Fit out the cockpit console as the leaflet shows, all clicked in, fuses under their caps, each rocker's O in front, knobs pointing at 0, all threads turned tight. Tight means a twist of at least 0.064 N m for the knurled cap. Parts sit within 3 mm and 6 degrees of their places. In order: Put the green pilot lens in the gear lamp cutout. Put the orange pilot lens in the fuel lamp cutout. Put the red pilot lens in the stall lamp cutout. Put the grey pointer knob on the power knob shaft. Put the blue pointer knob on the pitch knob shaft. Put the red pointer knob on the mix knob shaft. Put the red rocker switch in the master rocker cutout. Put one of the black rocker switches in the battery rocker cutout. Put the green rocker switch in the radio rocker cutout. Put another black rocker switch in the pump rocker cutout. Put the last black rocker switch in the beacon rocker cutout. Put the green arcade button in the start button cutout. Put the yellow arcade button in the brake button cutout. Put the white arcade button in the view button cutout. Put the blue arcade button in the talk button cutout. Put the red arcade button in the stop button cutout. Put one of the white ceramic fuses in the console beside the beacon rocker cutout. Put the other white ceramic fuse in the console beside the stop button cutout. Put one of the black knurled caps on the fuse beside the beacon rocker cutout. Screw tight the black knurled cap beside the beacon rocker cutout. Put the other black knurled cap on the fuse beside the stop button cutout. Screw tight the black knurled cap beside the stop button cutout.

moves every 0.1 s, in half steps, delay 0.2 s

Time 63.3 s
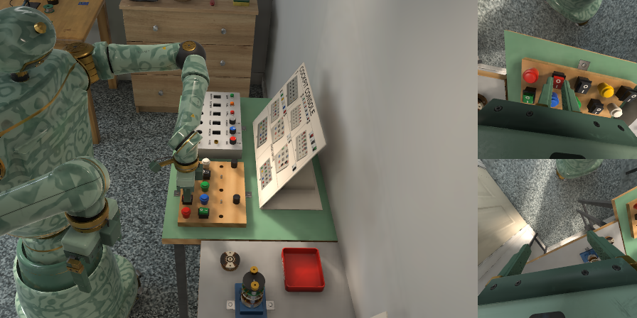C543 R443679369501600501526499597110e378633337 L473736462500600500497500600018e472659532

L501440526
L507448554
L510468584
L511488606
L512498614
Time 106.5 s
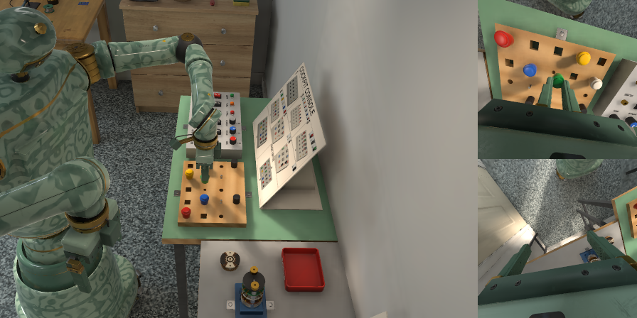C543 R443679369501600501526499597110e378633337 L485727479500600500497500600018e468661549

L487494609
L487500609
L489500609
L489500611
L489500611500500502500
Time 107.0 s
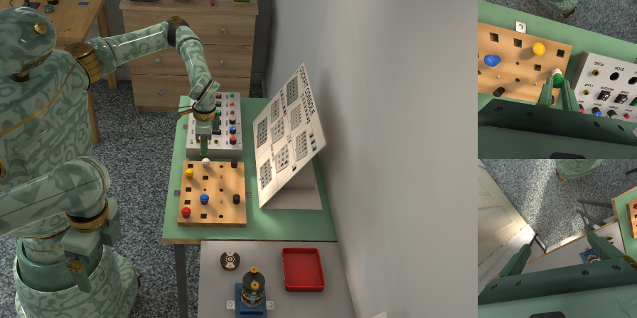C543 R443679369501600501526499597110e378633337 L483723505500600500498500600018e456660572

L487500611
L487500609
L489500609
L489500609
L489500609
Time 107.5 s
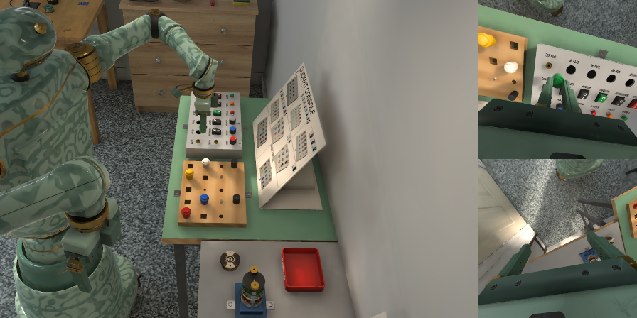C543 R443679369501600501526499597110e378633337 L481723533500600499498501600018e436663590

L487500609
L487500609
L489500609
L489500607
L489498607e454508510
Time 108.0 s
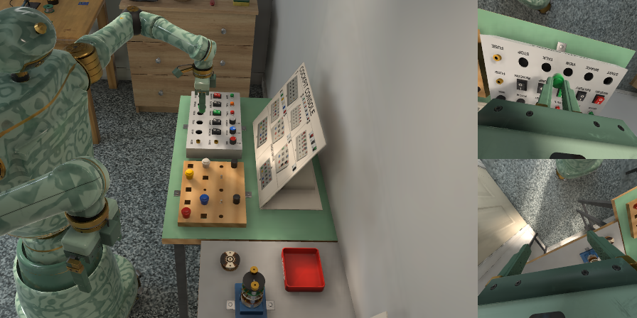C543 R443679369501600501526499597110e378633337 L479723562500600499498501600018e416666599

L489500599e464510508
L490504585e476508505
L495508558e486504503
L498514532e494502502
L499514512e500502502
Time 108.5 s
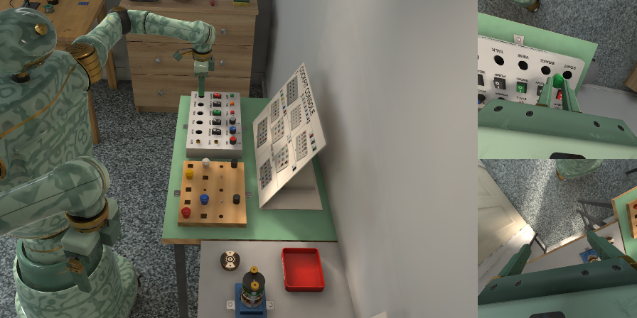C543 R443679369501600501526499597110e378633337 L477723588500600500498500600018e405668601

L500508502500500500500e502502502
Le502500500
hold
hold
hold
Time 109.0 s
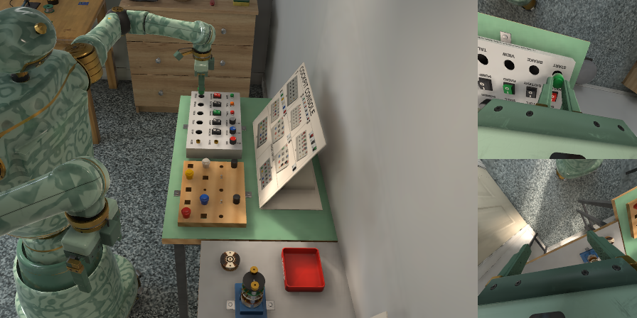C543 R443679369501600501526499597110e378633337 L476726592500600500497500600018e404668602

L498502500
L498508500
L498520500
L500528498
L500532500
L500530500
L498520500
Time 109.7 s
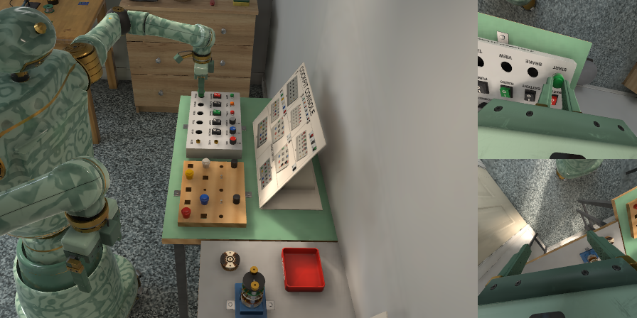C543 R443679369501600501526499597110e378633337 L476730592500600500497500600018e405668602

hold
hold
hold
L498512500
L498520500
L498526500
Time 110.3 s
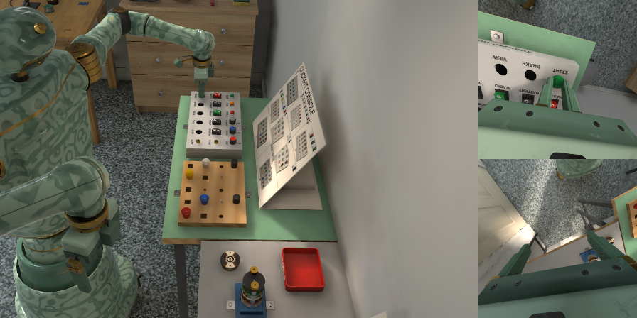C543 R443679369501600501526499597110e378633337 L476733592500600500498500600018e405668601

L498528500
L498520500
L498512500
L498502500
L498494498
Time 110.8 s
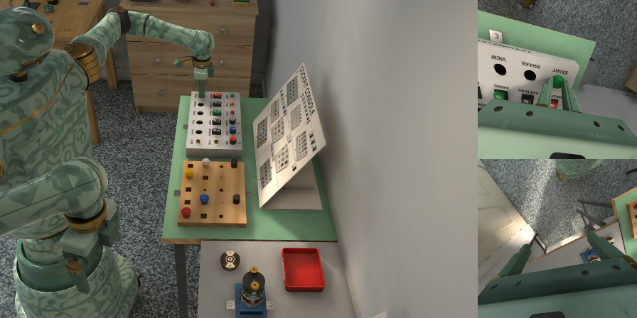C543 R442679369501600501526499597110e378633337 L477734592501600500497500600019e405668601

hold
L498492498
hold
hold
L498492498500500502514
hold
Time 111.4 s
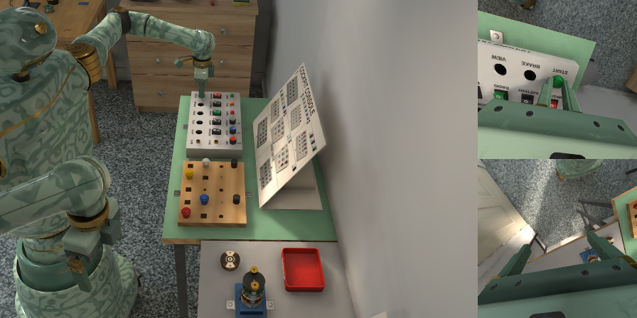C543 R443679369501600501526499597110e378633337 L477734592500600500498500600019e405668601

hold
hold
L500494500e498506502
L500476498e496504500
L499470480e498502500
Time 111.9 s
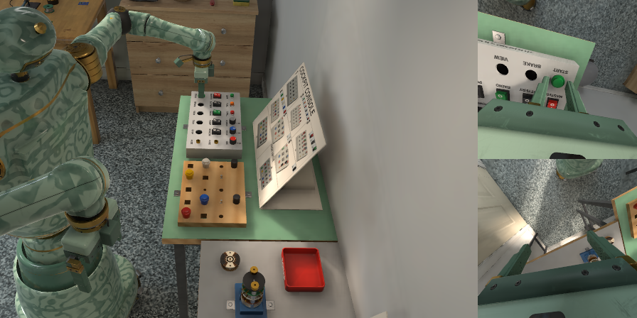C543 R443679369501600501526499597110e378633337 L476733592500600500497500600033e405668601

L500476450e504496498
L498488420e514498497
L499496402500500500500
L499500396
L497500394
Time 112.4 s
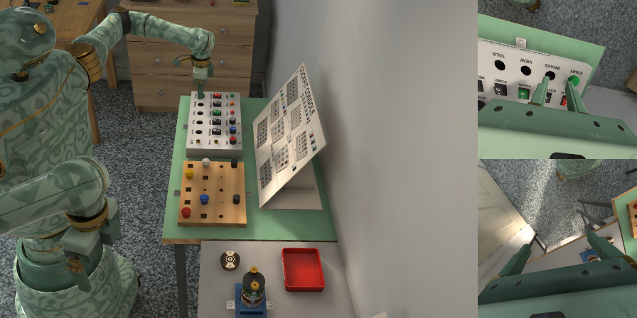C543 R443679369501600501526499597110e378633337 L476728580500600500497500600033e406668601

L497498392
L497498392
L499500392
L499500392500500498500
L499500392e575488470
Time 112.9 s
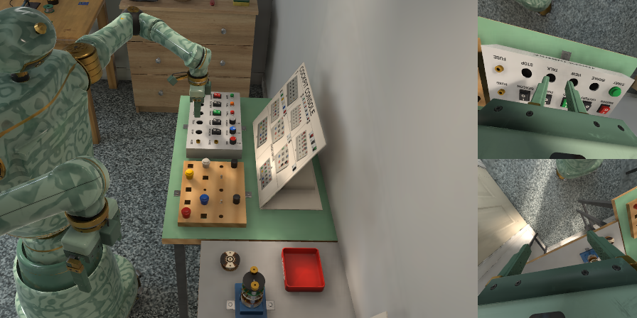C543 R443679369501600501526499597110e378633337 L475728552500600500497500600033e418666599

L497498392
L499498394
L497500394
L497500392
L497498392
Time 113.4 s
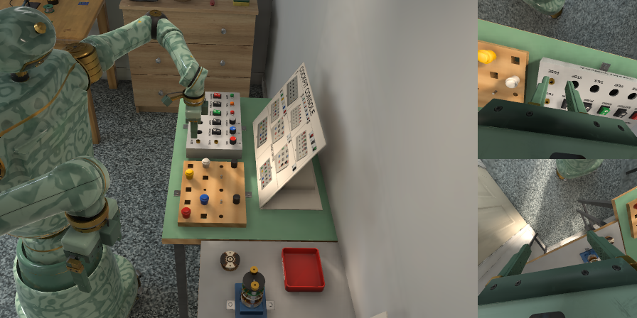C543 R443679369501600501526499597110e378633337 L474728524500600501497499600033e438664589

L499500394
L499504394e570486412
L499514406
L499526430
L498534458
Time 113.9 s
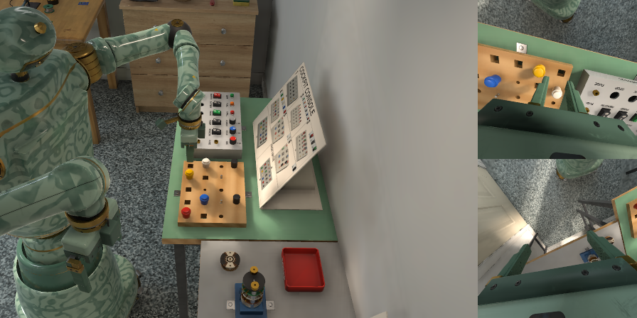C543 R443679369501600500526499597110e378633337 L473728496499600501497499600033e458661569

L499530484
L500518498
L500508502
L500502500
hold
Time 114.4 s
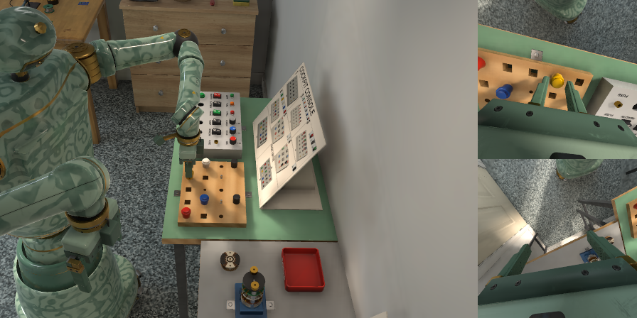C543 R443679369501600501526499597110e378633337 L472735489499600500497500600033e464664559

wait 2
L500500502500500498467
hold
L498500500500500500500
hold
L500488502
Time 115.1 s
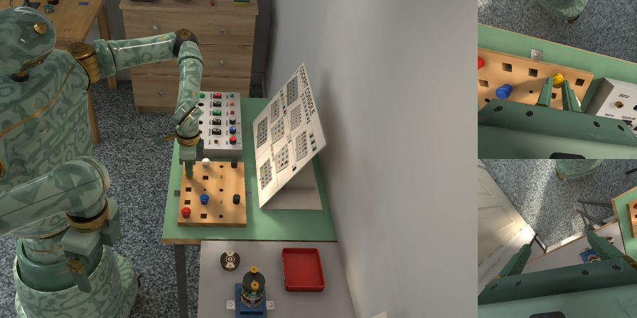C543 R443679369501600501526499597110e378633337 L472735489500600500497500600019e464664559

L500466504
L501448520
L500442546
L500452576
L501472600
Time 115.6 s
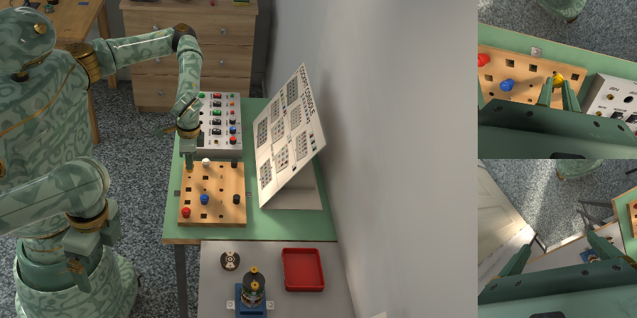C543 R443679369501600501526499597110e378633337 L473728492500600500497500600019e463661561

L501488612
L502496616
L502500616
L502502618
L502502618502500502500
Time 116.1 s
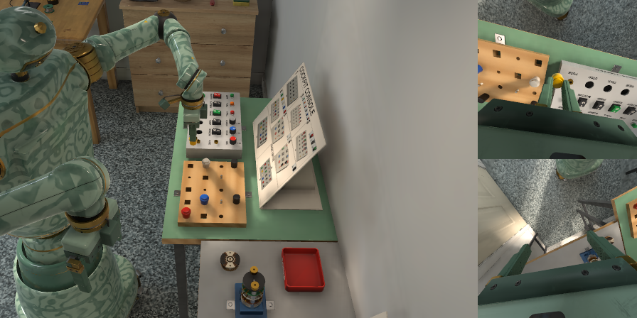C543 R443679369501600501526499597110e378633337 L474722518500600499497501600018e446660582

L500500618
L500500618
L502500618
L502502618
L502502618
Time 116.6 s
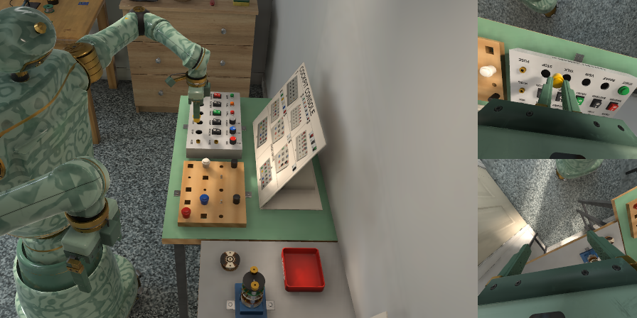C543 R443679369501600501526499597110e378633337 L475723548500600500497500600018e423665597

L501502610500500500500
L501504596e464510508
Re500504498 L501508570e478512503
L502514538
L501514516502500500500
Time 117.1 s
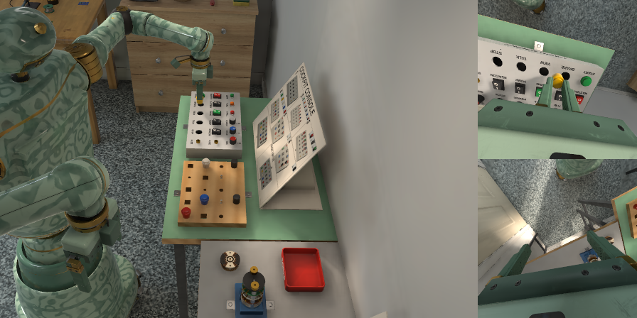C543 R443679369501600501526499597110e378633337 L476723575500600499497501600018e408667601

hold
hold
hold
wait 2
L500504500
L500510500
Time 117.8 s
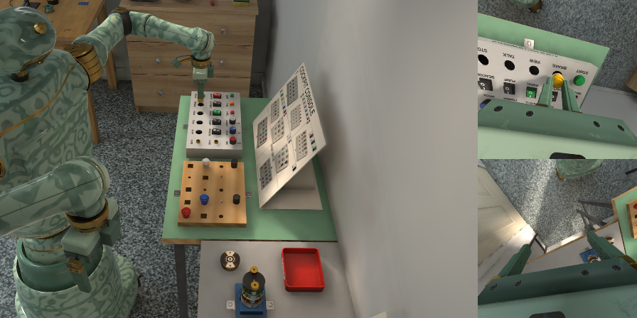C543 R443679369501600501526499597110e378634337 L476726578500600500497500600018e407669601

L500520500
L500528500
L498532500
L498530500
L498518498
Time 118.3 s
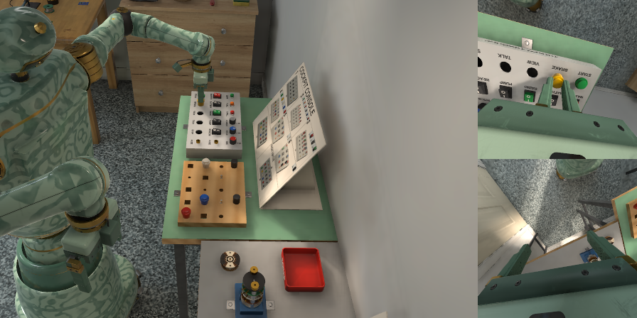C543 R443679369501600501526499597110e378634337 L477730578500600500497500600018e408668601

hold
L498504500
hold
L498506500
L498512500
L498520500
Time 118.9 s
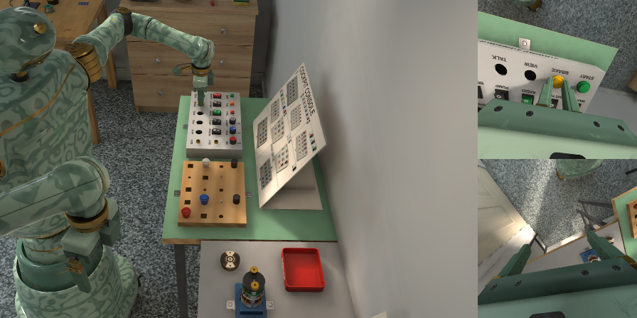C543 R443679369501600501526499597110e378634337 L477733578500600500497500600018e408668601

L498526500
L498530500
L498522500
L498512500
L498504498
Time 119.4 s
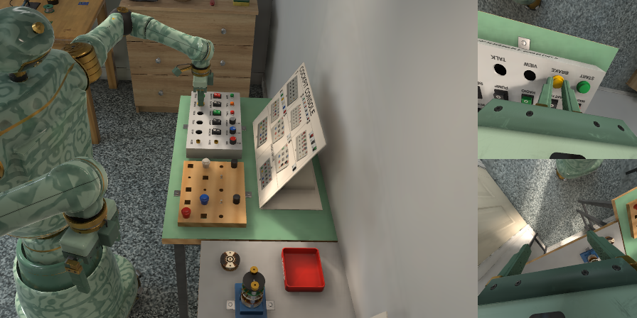C543 R442679369501600501526499597110e378634337 L477734578501600500497500600018e408668601

L498496498
L498494498
hold
hold
L498494498500500500515
hold
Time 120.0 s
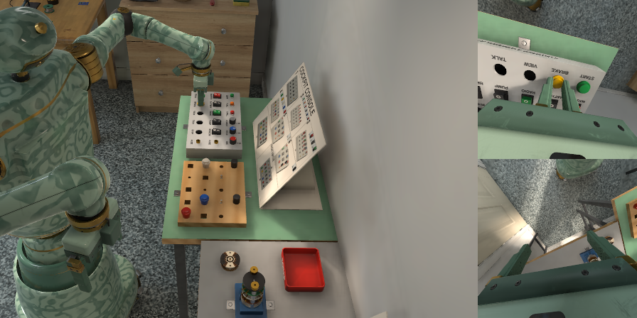C543 R443679369501600501526499597110e378634337 L477734579500600500497500600018e408668601

hold
hold
L500490498
L502476494
L505472472
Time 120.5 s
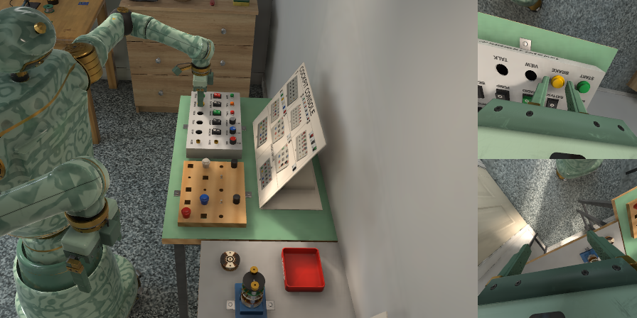C543 R443679369501600501526499597110e378634337 L476733578500600500497500600033e408668601

L509482435
L512492407
L513498393
L515500389500500500500
L515500389
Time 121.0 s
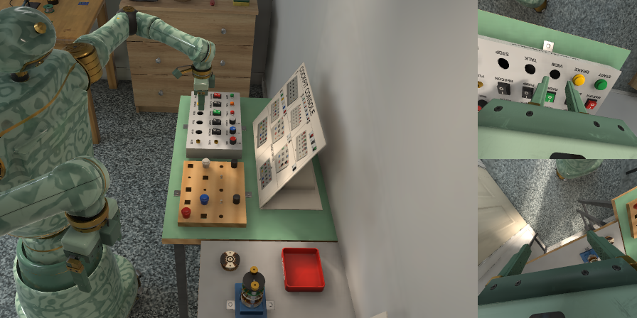C543 R443679369501600501526499597110e378634337 L478728564500600500497500600033e413667600

L515498389e581484468
L515498389
L515498389
L513500387
L515500387
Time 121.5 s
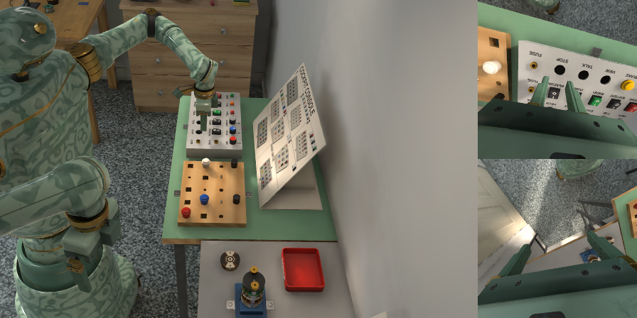C543 R443679369501600501526499597110e378634337 L481728535500600500497500600033e434663591

L515500389
L511510399
L510524419500500498500
L507532448
L503530478
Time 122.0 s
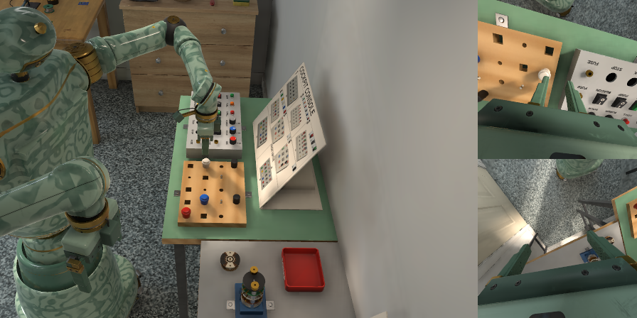C543 R443679369501600501526499597110e378634337 L484730507499600501497499600033e454661574

L500520496
hold
L500502500
L500500500
hold
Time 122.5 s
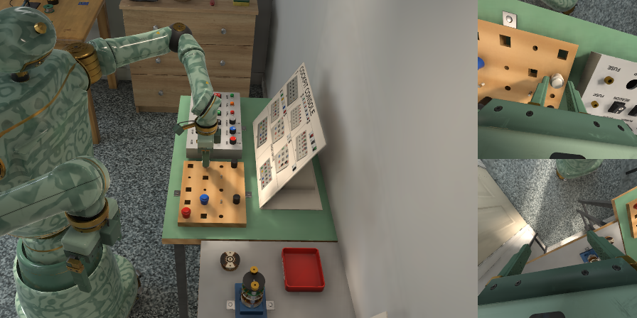C543 R443679369501600501526499597110e378634337 L485735502500600500497500600033e459663567

hold
hold
L500498500500500500467
hold
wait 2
L498496500
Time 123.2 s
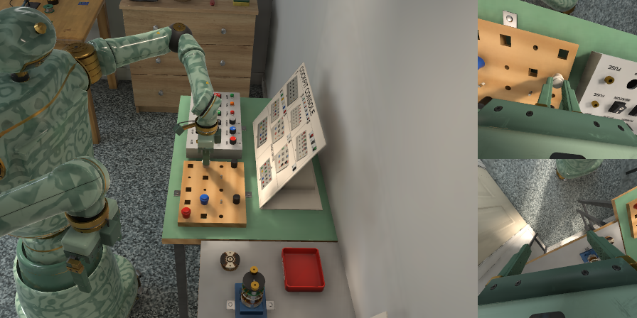C543 R443679369501600501526499597110e378634337 L485735502500600500497500600018e459663567

L498478502
L498458508
L495446528
L491448555
L486462583
L483478601500500502500
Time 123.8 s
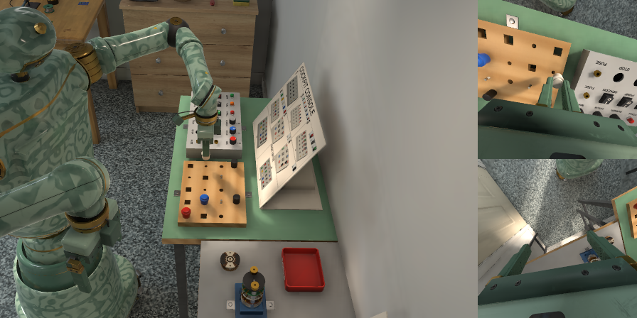C543 R443679369501600501526499597110e378634337 L484727506500600500497500600018e457660570

L481492611
L483498613
L481500613
L481500613
L482500615
